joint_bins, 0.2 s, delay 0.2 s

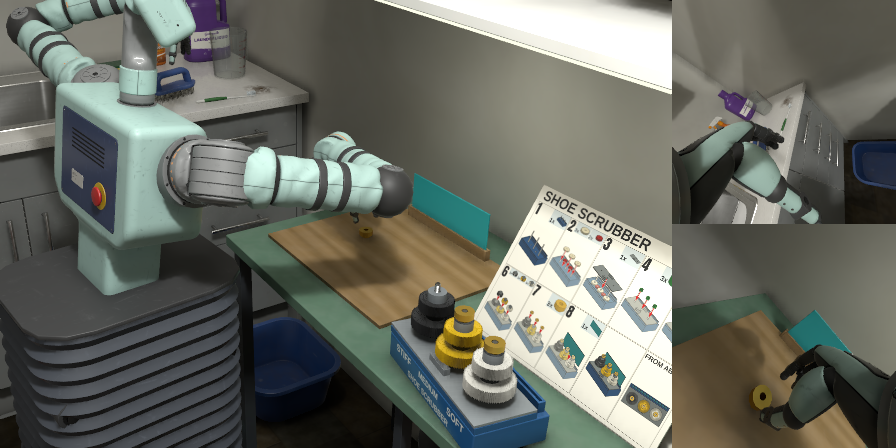R joints 78 39 -74 99 68 -96 116, 552 -62 62, 0 0 -100, 100 -10 0, 27, tips 12 11 104, 13 67 106, 5 36 62. L joints 112 121 -78 126 119 -110 103, 380 451 342, 0 0 -100, -76 -64 0, 81, tips 13 10 103, 18 -89 104, 3 -90 105. Torso joints 219. Base. Camera -543 -1285 862, 57 69 -45, 78 -63 2

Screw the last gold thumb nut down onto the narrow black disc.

125 126 127 124 122 133 124 87 128 128 128 128 128 128 128 128 128 128 128 128 128 128 128 128 255 128 128 128 128 128 128 128 128 128 128 128 128 128
